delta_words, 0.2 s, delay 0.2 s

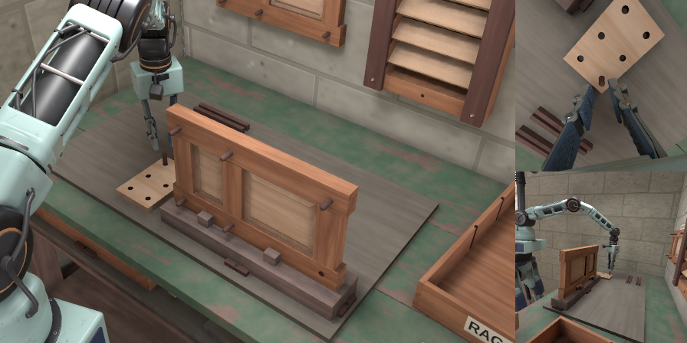R -195 775 1081, 0 100 0, -93 0 -38, 25. Base. Camera 878, 1 62 78, 100 -2 0

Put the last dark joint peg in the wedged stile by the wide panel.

R left 1 down 27
